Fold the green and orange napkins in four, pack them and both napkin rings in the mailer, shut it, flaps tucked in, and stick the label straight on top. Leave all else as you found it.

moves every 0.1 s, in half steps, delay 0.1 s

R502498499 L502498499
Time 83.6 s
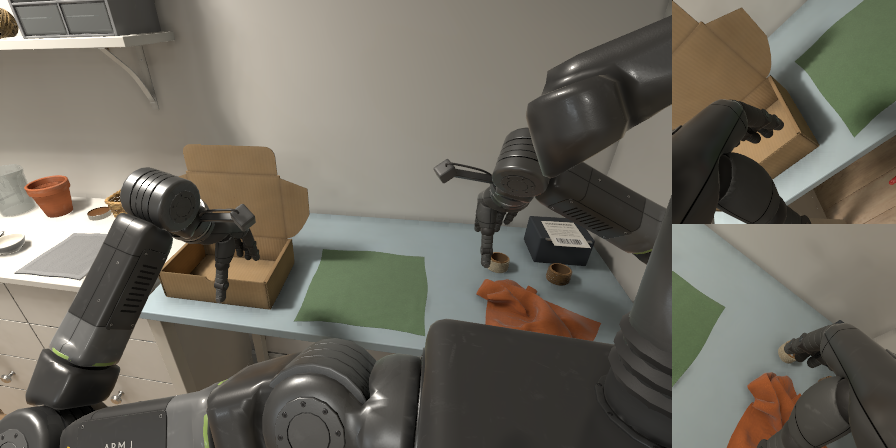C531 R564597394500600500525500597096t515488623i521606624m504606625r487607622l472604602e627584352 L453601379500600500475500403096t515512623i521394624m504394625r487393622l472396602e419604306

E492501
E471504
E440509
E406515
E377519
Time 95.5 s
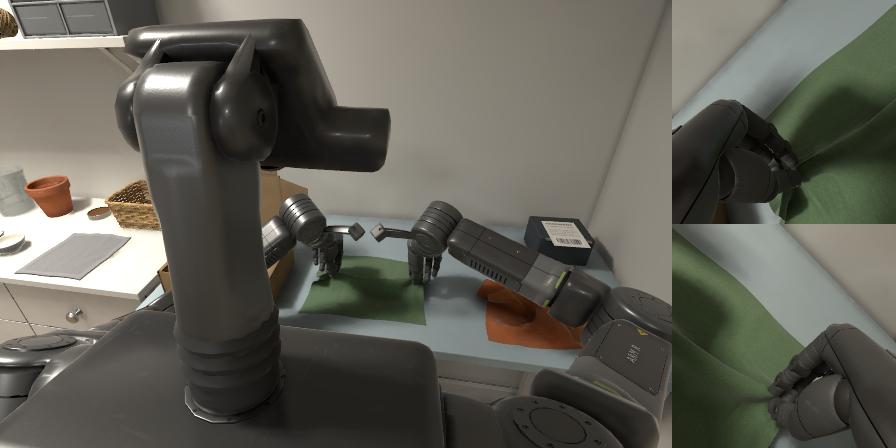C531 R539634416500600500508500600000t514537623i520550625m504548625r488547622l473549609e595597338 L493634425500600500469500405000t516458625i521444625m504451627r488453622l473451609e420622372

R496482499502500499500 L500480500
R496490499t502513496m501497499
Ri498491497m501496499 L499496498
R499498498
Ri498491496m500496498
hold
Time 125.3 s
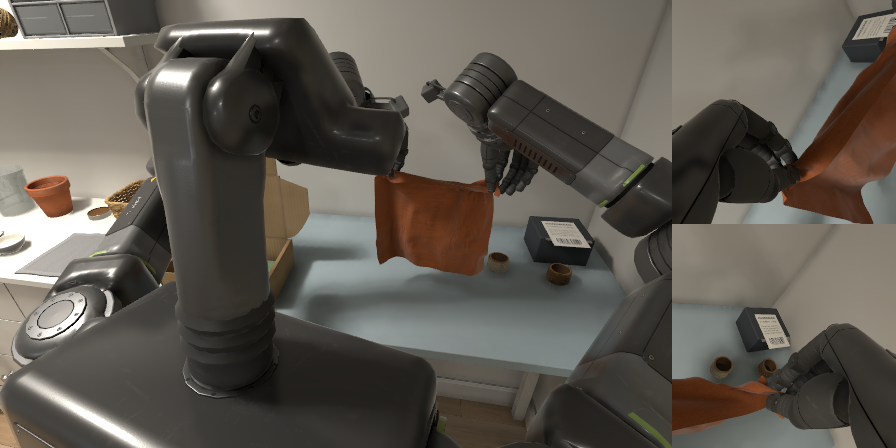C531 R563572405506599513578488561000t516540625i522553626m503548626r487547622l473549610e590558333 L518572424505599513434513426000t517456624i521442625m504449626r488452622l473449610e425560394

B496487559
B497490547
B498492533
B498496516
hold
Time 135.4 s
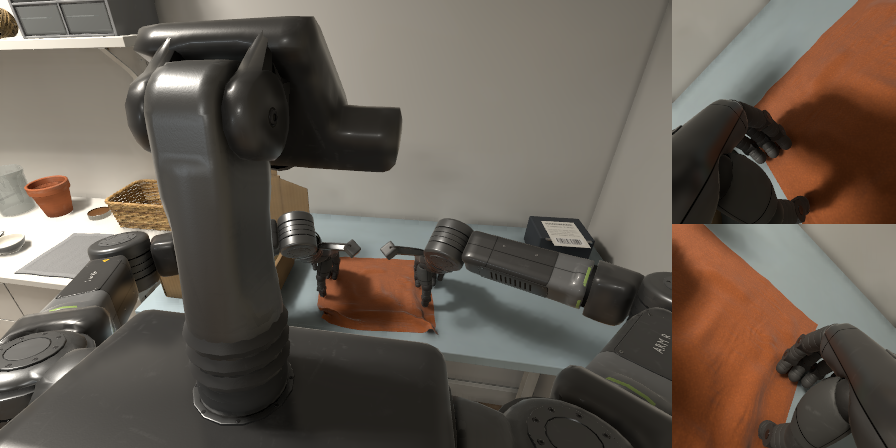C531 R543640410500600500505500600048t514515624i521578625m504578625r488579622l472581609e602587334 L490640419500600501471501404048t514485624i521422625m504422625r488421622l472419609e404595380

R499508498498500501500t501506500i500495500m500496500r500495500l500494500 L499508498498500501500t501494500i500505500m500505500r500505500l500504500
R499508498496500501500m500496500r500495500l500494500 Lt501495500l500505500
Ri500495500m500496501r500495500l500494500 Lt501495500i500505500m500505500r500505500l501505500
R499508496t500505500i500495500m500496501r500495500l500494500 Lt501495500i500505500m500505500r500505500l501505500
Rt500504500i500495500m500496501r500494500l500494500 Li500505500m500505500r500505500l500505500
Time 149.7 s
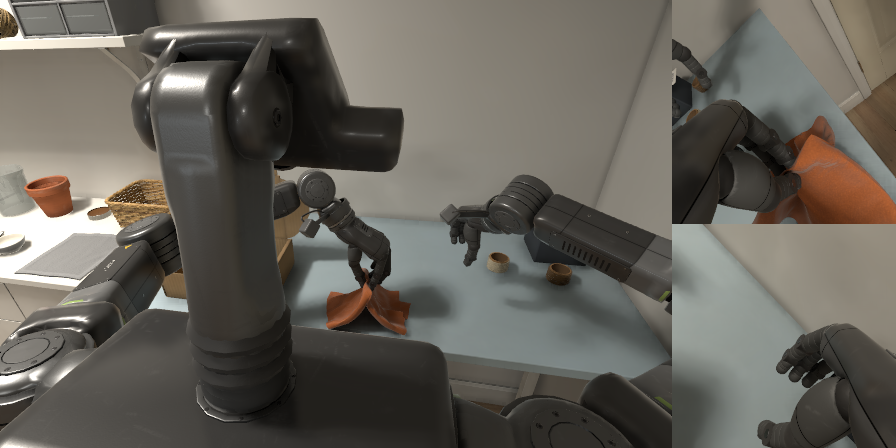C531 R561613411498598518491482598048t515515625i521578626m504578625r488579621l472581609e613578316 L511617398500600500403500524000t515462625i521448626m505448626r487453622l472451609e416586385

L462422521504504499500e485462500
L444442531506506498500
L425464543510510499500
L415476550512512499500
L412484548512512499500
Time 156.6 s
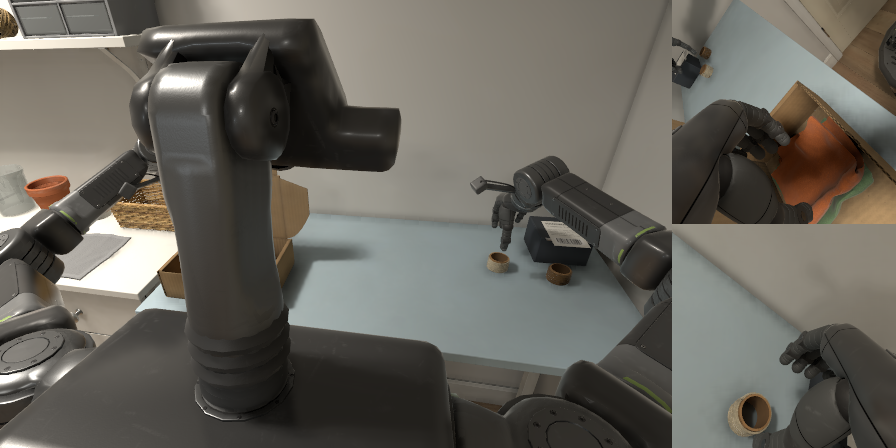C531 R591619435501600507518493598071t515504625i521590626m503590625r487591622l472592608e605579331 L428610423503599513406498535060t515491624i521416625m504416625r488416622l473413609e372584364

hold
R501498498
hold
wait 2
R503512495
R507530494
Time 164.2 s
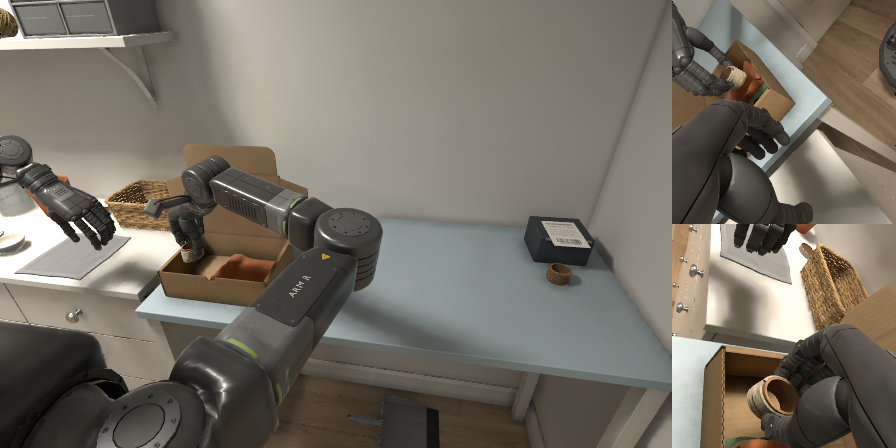C531 R413613420495600505423493564031t515522624i521568626m504568625r488563622l473566610e501577361 L352611426503599514406498534060t515491624i521416625m504416625r488416622l473413609e297584366

L505496496
hold
hold
hold
hold
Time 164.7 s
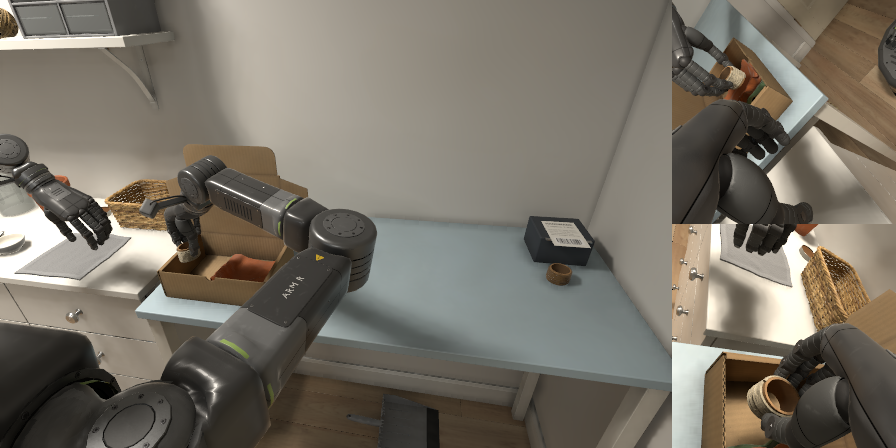C531 R412613420494600505423493564031t515522624i521568626m504568625r488563622l473566610e499577361 L351610426502599514406497534060t515491624i521416625m504416625r488416622l473413609e295584366

hold
hold
hold
R506506500
R511520503500502500500
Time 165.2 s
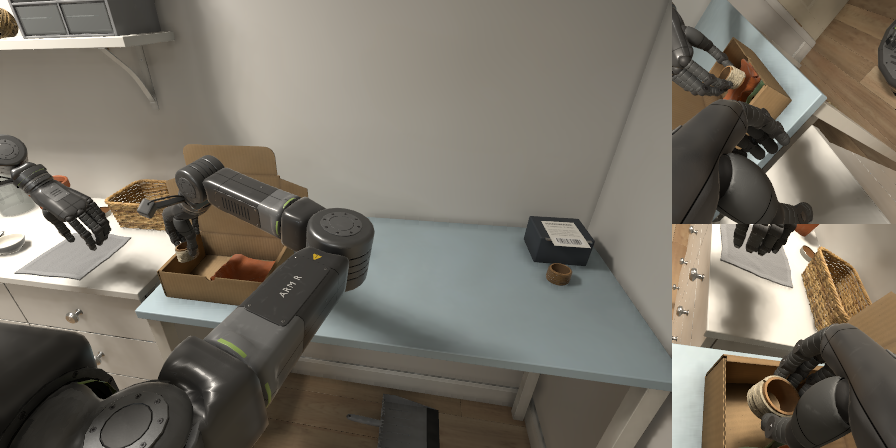C531 R411613421495600505423493564031t515522624i521568626m504568625r488563622l473566610e499577361 L350611426502599514406497534060t515491624i521416625m504416625r488416622l473413609e295584366

R513540503
R511554501500502500500
R506562500
R502560499
R501554498
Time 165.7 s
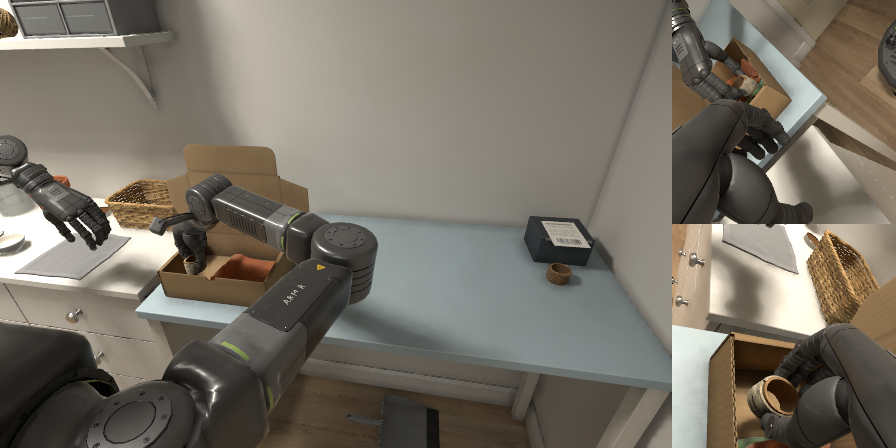C531 R414626422495600504424493565031t515522624i521568626m504568625r488563622l473566610e500585360 L350611426502599514406497534060t515491624i521416625m504416625r488416622l473413609e295584366

R501542498
R501528498e498510501
R501516498
R501506498
hold
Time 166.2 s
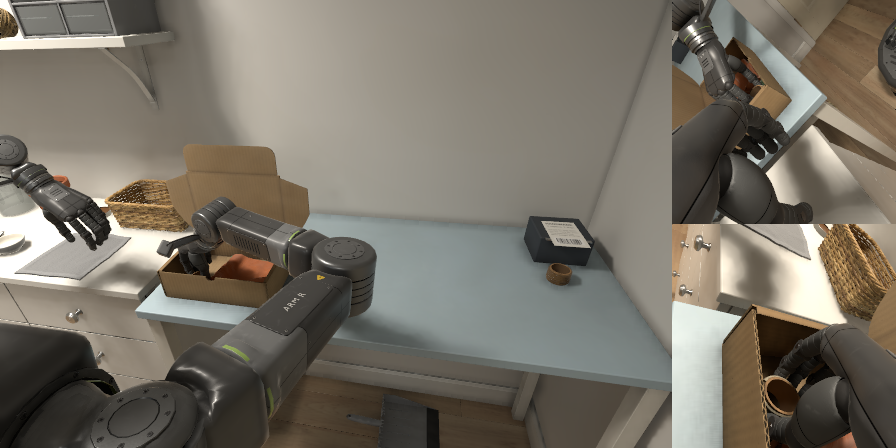C531 R414635422495600504424493565031t515522624i521568626m504568625r488563622l473566610e500589360 L350611426502599514406497534060t515491624i521416625m504416625r488416622l473413609e295584366

hold
Rt501509498i500494498m500497498 L501498496500496500500
R502496499t500503500i500498500m500499500 L501498496499492498500
Rt500499500i500501500m500501500r500501500 L500496494499488498500
R499494498t500499500i500502500m500502500r500502500l500502500 L502496491499482498500
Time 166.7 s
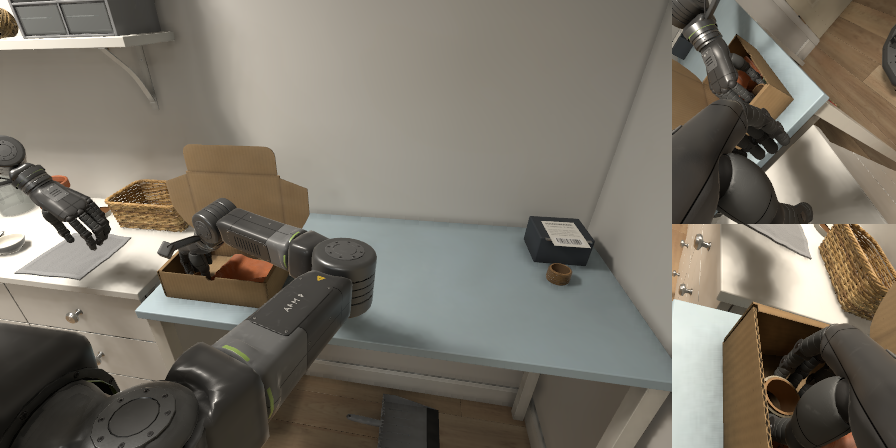C531 R414635422495600504424493565033t515520625i521569626m504568625r488564622l473566610e500589360 L350611426502599513404498529060t515491624i521416625m504416625r488416622l473413609e293584365

R499488498t500499500i500502500m500502500r500503500l500503500 L501496489501478496500
R501478498t500498500i500502500m500502500r500503500l500504500 L501496489501478496500
R501458498t500495500i500506500m500507500r500507500l500507500 L501496489499478496500
R501442498500502500500t501490500i500512500m500512500r500516500l500515500 L502496491499478496500
R505428496500504500500t501487500i500515500m500515500r500515500l500520499 L502496491499478496500
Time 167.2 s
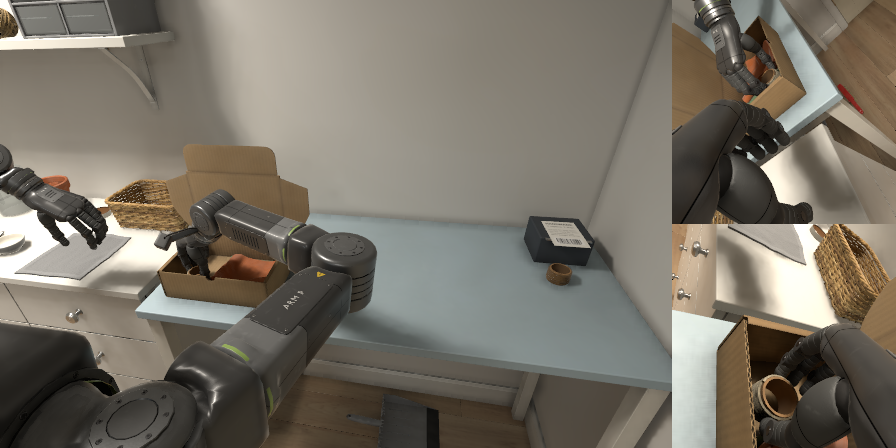C531 R414628422495600504425493565047t515515625i521577626m504576625r487573622l473575610e500585360 L350610424503599513400501509060t515491624i521416625m504416625r488416622l473413609e288584359

R513420496502504499500t500488500i500514500m500514500r500518500l500518498 L501496489499478496500
R538432494504512499500l500510498e525458487 L501496489501478496500
R564452491503520497500 L501496489501476496500
R592476489505528495500t500499500 L501494489499476496500
R608494486507534494500 L503496489499478496500
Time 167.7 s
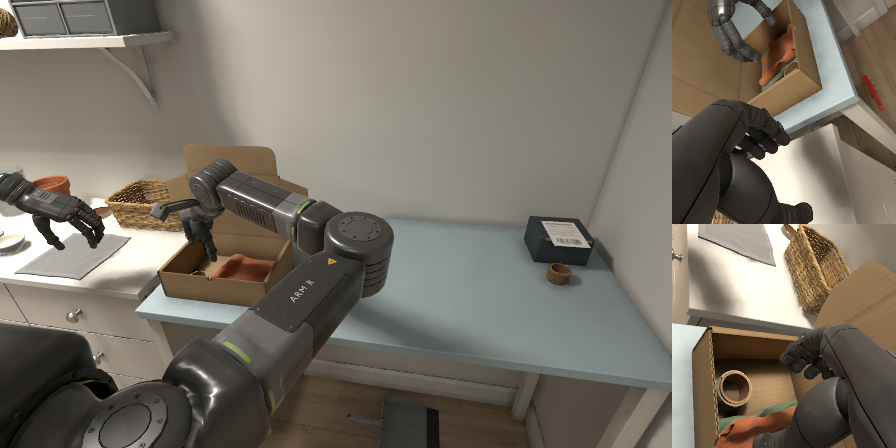C531 R423613421497600507432493573072t515503625i521590626m504590625r487590622l473592608e505577357 L350610422503599514401505490060t515491624i521416625m504416625r488416622l473413609e285584354

R615504487507538494500 L502496491501478496500
R612504485507536494500e560494446 L502496491501478496500
R612504485506536492500e553492446 L499496490499478496500
R614502485506538492500e549496445 L499496490499478496500
R612502485506536492500e543502446 L501496489499478496500
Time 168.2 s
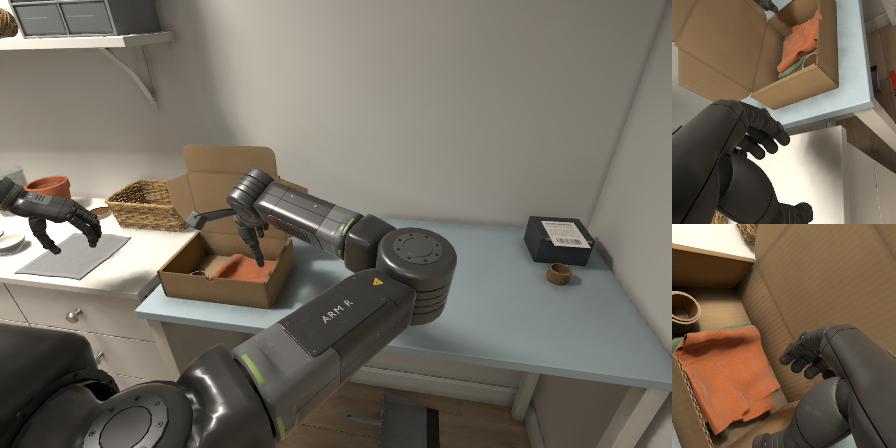C531 R456614417507599514463490592072t515503625i521590626m504590625r487590622l472592608e525575340 L350609419505599514406509468060t515491624i521416625m504416625r488416622l473413609e280583348

R613504487506536492500e539506448 L501498489499476496500
R613504487507536494500e535502447 L502496491499476498500
R611502488507536494500 L502496491501478498500
R613500487506538492500 L502496491501478496500
R612504485506538492500 L499498490499478496500
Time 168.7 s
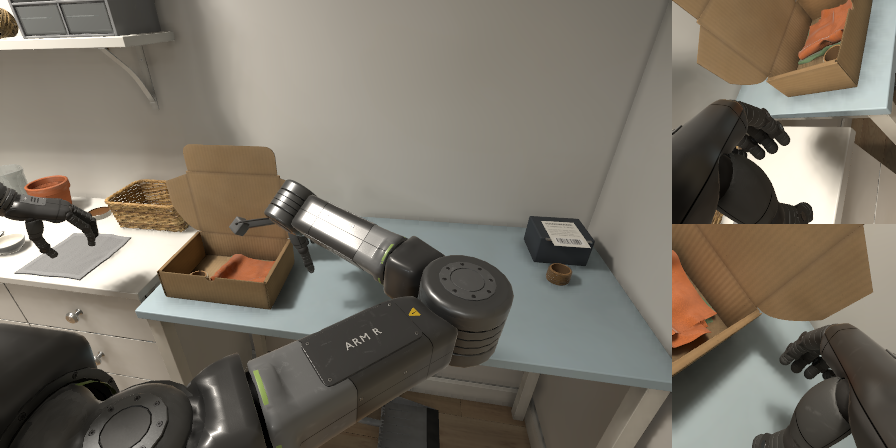C531 R483615415517597515491486599072t515503625i521590626m504590625r487590622l472592608e533576328 L350609418504599515414511451060t515491624i521416625m504416625r488416622l473413609e278582344

R613504487506536492500 L499496490499478496500
R611504488506536492500e518502460 L501496489499478496500
R613502487506538492500e515498465 L501496489499476496500
R613502487509538493500e513502465 L499496490501476496500
R611502488509536493500e509506473 L500496492501478496500
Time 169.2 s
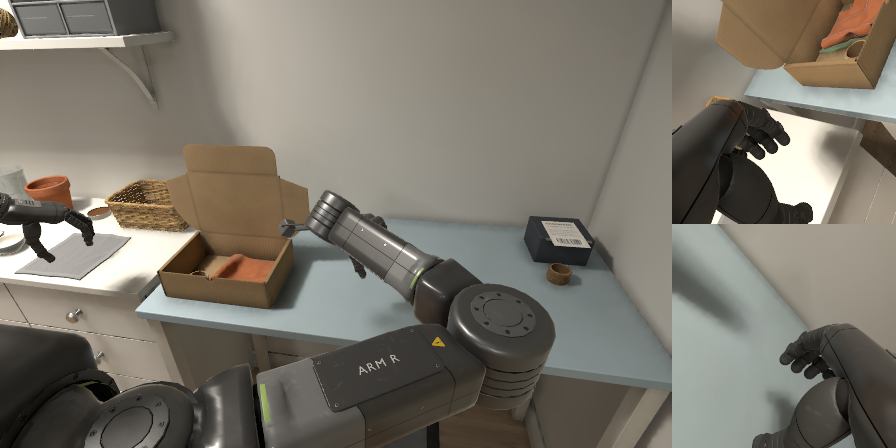C531 R517617411529595513527479594072t515503625i521590626m504590625r487590622l472592608e539578315 L350609415505599515428514432060t515491624i521416625m504416625r488416622l473413609e276581339

R611502488506536492500e508504475 L500496492499478496500
R613504487506538492500e505504482 L499498490499478496500
R611502490506536492500e503504489 L499496490499478496500
R613504487506536492500e502506493 L499498490499478496500
R613502487508538492500e501504496 L500496492501478496500
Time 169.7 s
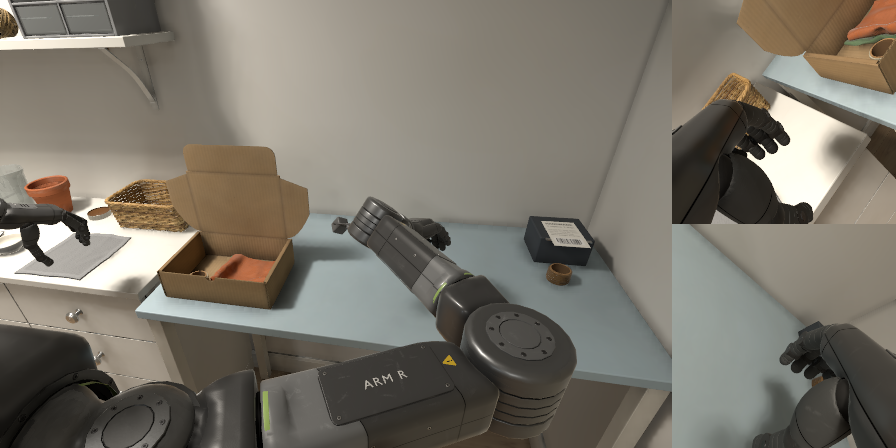C531 R544618409538592507552472581072t515503625i521590626m504590625r487590622l472592608e540579311 L350608413506599515442516420060t515491624i521416625m504416625r488416622l473413609e275580337

R613504487508538492500e499504504 L499496490501478496500
R611502488509536493500 L499496490499476498500
R603502490507534494500 L500496492499478498500
R597500492507532494500 L500496492499480496500
R575500492505526495500 L498498492499484496500
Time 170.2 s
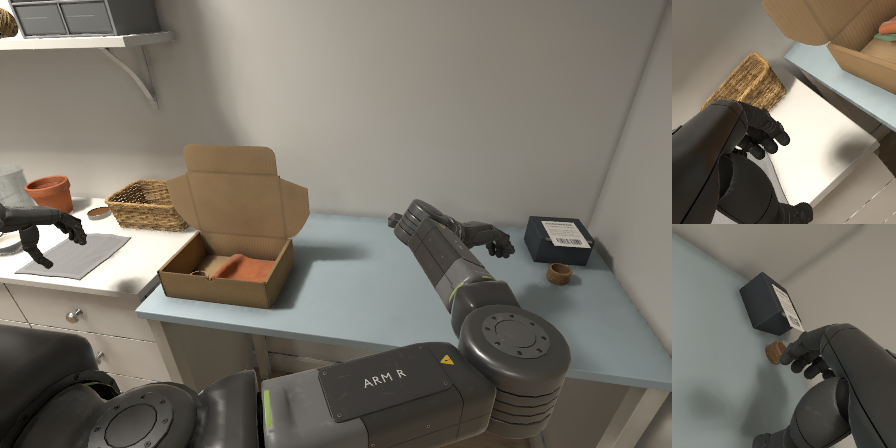C531 R573619406544590499574464557072t515503625i521590626m504590625r487590622l472592608e540580312 L350608412506598516460517410060t515491624i521416625m504416625r488416622l473413609e275580336

R550498492503516495500 L498498494499490498500
R522496496501508498500 L499498496500496500500
R506496498501502498500
hold
hold
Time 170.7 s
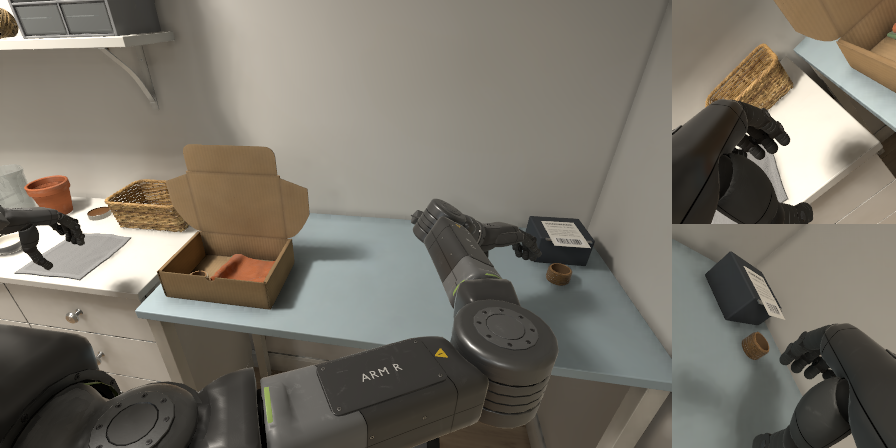C531 R583619405546589497578461549072t515503625i521590626m504590625r487590622l472592608e539581315 L350608411506598516467517407060t515491624i521416625m504416625r488416622l473413609e275580336

hold
hold
hold
R498498499 L497500497
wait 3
B502497500
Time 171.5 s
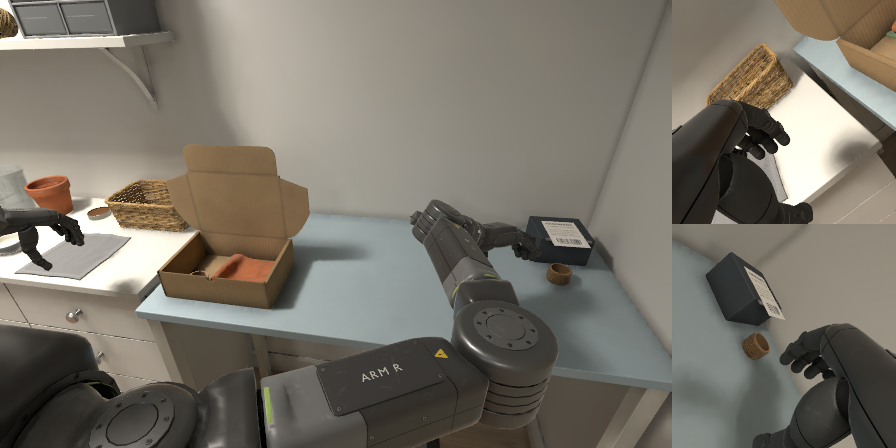C531 R583620405546589497578461549072t515503625i521590626m504590625r487590622l472592608e539581315 L350608411506598516466517407060t515491624i521416625m504416625r488416622l473413609e275580336

B509489500
B518477500
B527466499
B533458499
B537453499
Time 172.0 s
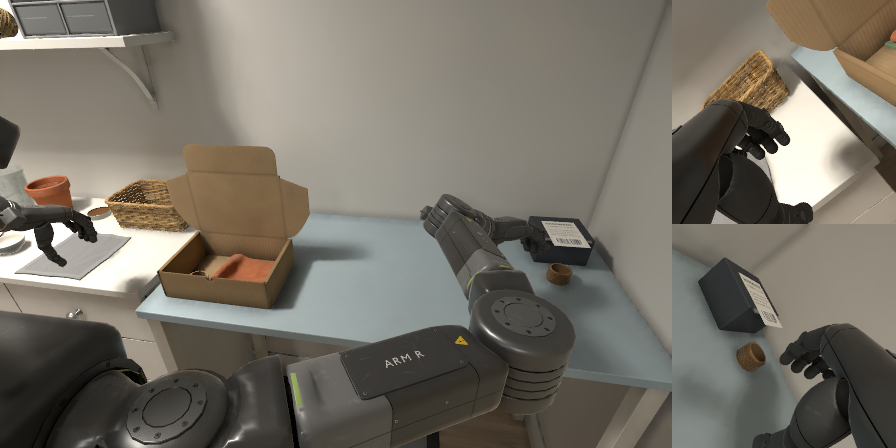C531 R594619411547588497578461549072t515503625i521590626m504590625r487590622l472592608e554581322 L361608417506598516466518408060t515491624i521416625m504416625r488416622l473413609e290580345

B536453499
R496492499 B534456499
B528465499
B521474499
B511486499
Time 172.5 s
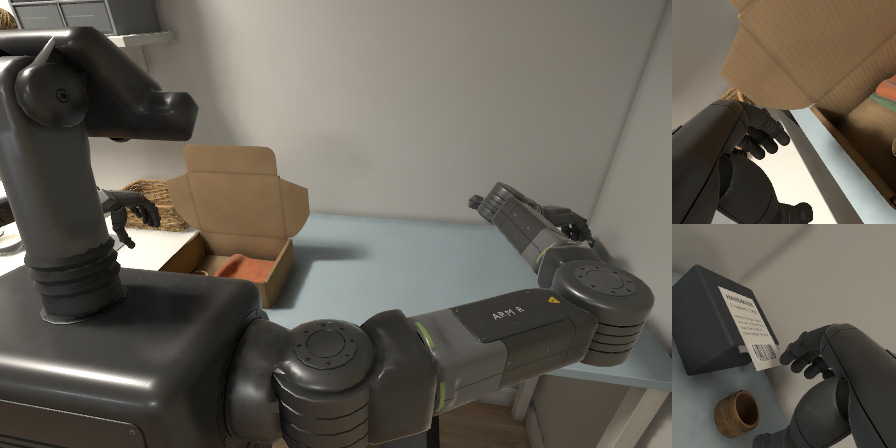C531 R621620424546589496579461548072t515503625i521590626m504590625r487590622l472592608e577581334 L388608431505599516466517408060t515491624i521416625m504416625r488416622l473413609e313580357

L493498496
hold
R495494497
hold
hold
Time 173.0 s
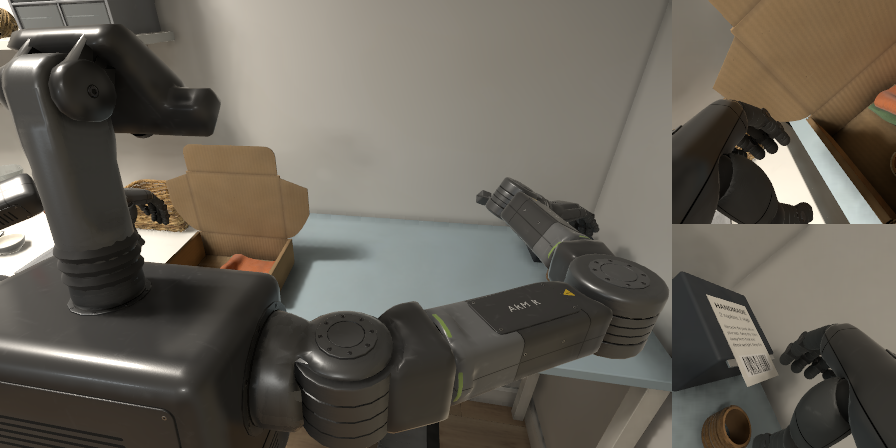C531 R622619424546588497578461548072t515503625i521590626m504590625r487590622l472592608e578581335 L389608431506598516466518408060t515491624i521416625m504416625r488416622l473413609e314580358

hold
hold
hold
R499498490507504504500
R501502483515512510500
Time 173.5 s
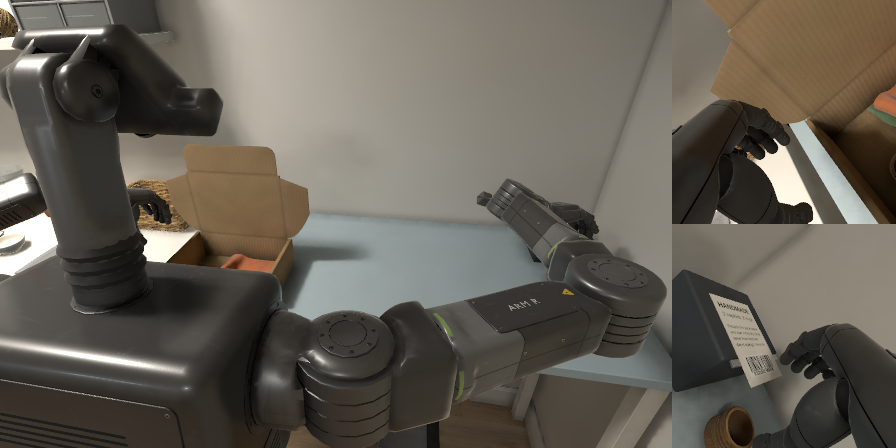C531 R622619425546589497579461548072t515503625i521590626m504590625r487590622l472592608e578581334 L390608432506598516466517408060t515491624i521416625m504416625r488416622l473413609e314580358

R504506470526520520500
R505508459534526526500
R505512453537530529500 L499498498
R503516460537528527500
R501526475529522521500
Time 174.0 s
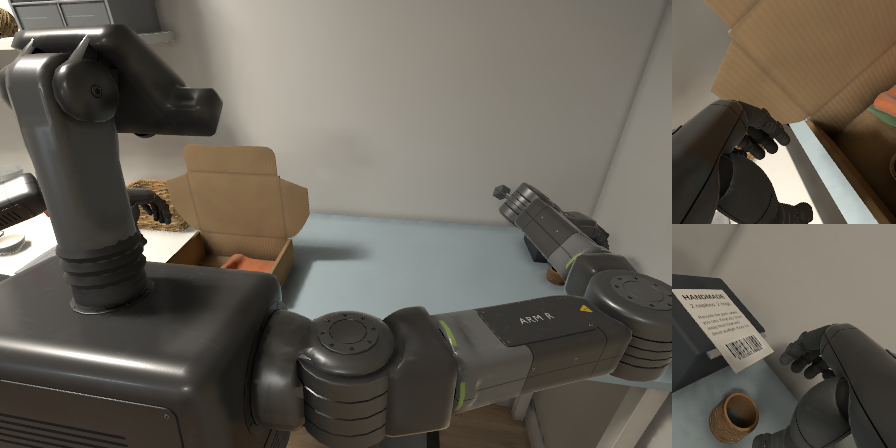C531 R623622418531595512592468524072t515503625i521590626m504590625r487590622l472592608e581582326 L390608432506598516466517408060t515491624i521416625m504416625r488416622l473413609e314580358

R500538492518514513500
R498542507
R495542520
R494532524500500500500
R494522524
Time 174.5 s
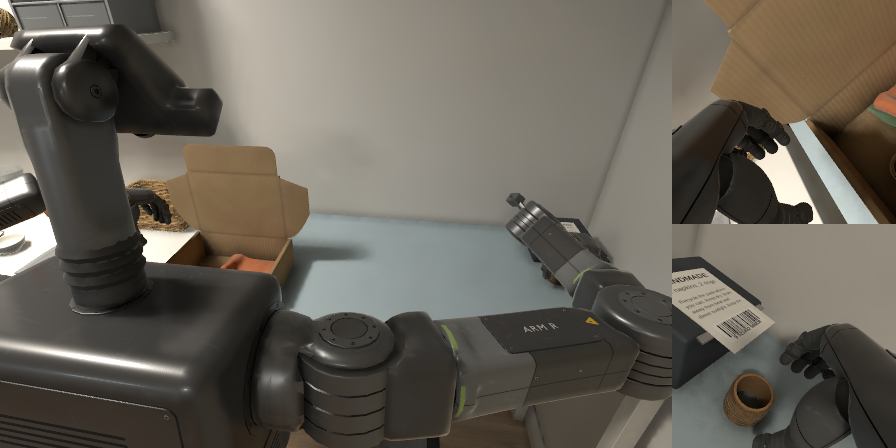C531 R623632417522595523597475508072t515503625i521590626m504590625r487590622l472592608e581585325 L390608432506599516466517408060t515491624i521416625m504416625r488416622l473413609e314580358

R497512518
R498506513
R497500505
R498498501
hold
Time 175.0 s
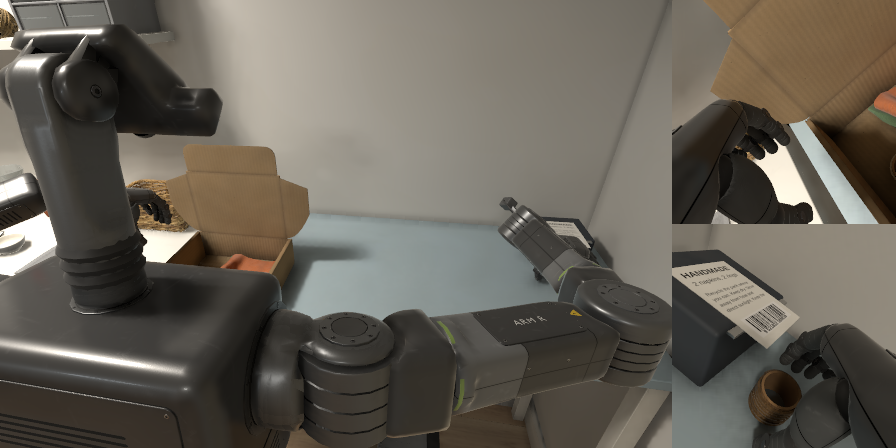C531 R622636422522595523597476508072t515503625i521590626m504590625r487590622l472592608e579587329 L390608432506599516466517408060t515491624i521416625m504416625r488416622l473413609e314580358

hold
Rt500501500i500499500m500497500r500498500l500493501
Rt500506500i500494500m500492500r500492500l500488501
Rt500510500i500490500m500488500r500488500l500485501
Rt500510500i500490500m500488500r500488500l500487500
Rt500509500i500490500m500488500r500488500l500488500
